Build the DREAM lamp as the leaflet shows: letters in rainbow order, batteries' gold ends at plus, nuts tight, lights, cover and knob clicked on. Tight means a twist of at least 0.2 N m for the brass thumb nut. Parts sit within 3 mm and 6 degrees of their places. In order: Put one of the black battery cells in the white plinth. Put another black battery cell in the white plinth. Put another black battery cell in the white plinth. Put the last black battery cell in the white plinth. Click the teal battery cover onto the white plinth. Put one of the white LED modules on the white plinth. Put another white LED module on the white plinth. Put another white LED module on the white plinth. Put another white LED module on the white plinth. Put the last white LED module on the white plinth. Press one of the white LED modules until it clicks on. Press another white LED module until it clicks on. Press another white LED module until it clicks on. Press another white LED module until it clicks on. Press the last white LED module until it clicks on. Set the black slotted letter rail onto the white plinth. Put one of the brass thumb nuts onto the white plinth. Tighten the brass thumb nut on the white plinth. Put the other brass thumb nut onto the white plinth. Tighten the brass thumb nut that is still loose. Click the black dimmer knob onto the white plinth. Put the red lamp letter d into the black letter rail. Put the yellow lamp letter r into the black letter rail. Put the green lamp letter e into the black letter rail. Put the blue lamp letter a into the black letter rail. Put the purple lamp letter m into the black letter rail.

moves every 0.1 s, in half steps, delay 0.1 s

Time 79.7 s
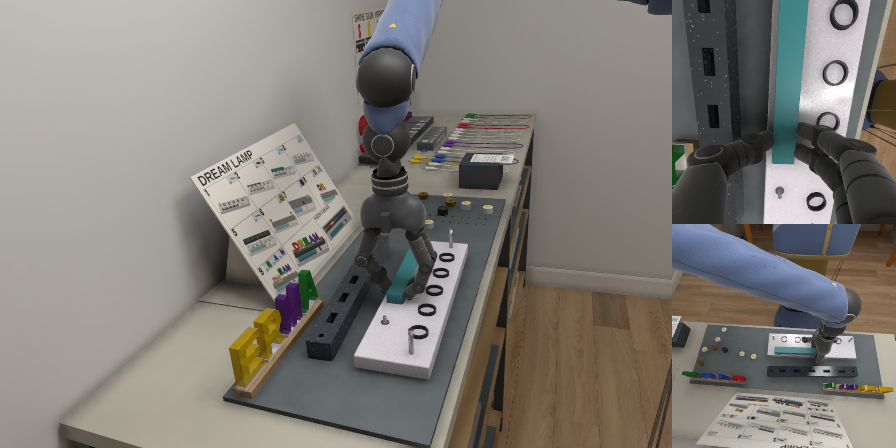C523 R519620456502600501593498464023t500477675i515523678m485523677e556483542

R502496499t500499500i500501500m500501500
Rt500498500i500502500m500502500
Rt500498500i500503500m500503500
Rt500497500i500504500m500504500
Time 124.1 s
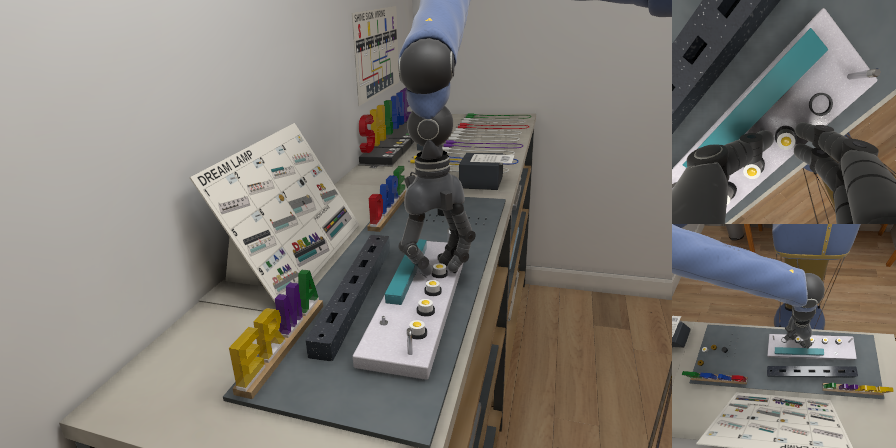C523 R539619472503600500593498536027t500475677i515524678m485524678e571488563

hold
hold
hold
hold
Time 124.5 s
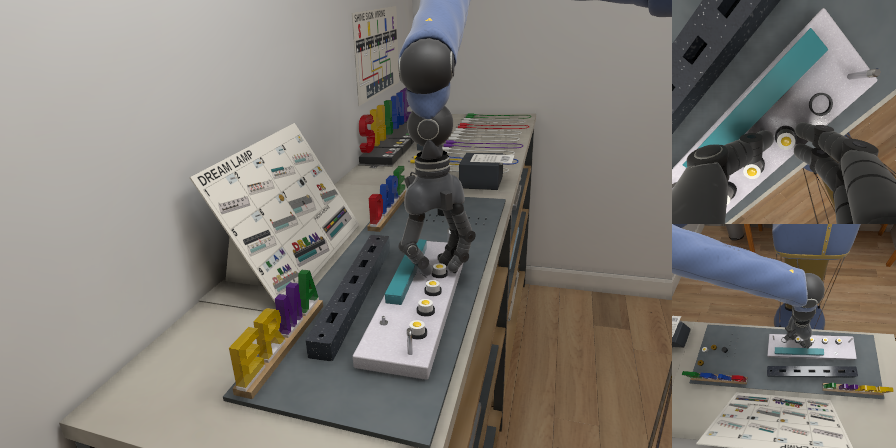C523 R539619472503600500593498536027t500475677i515524678m485524678e571488563

hold
hold
hold
hold
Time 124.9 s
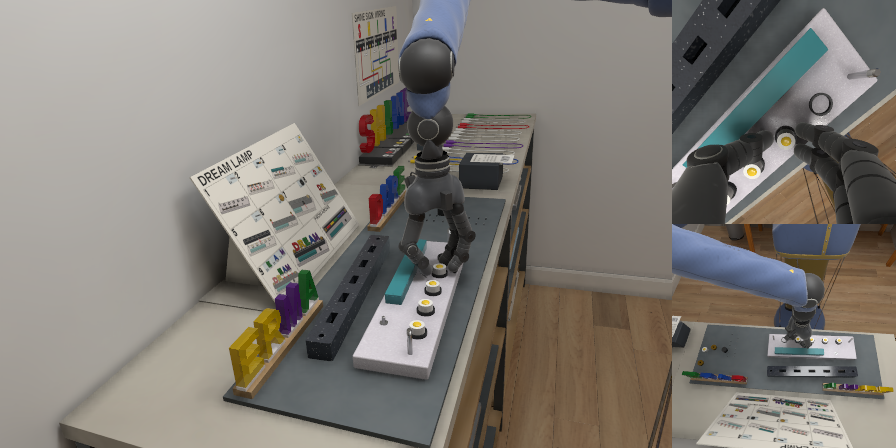C523 R539619472503600500593498536027t500475677i515524678m485524678e571488563

hold
hold
hold
hold
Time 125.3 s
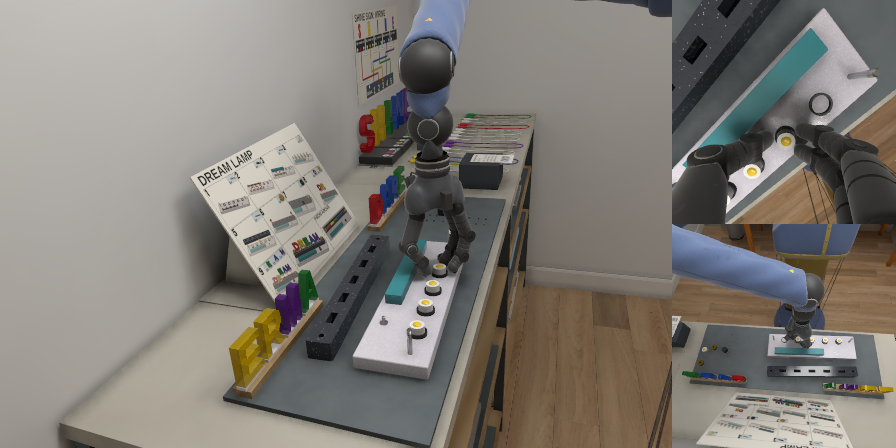C523 R539619472503600500593498536027t500475677i515524678m485524678e571488563

hold
R502482499
R503462503
R507438521e533456522
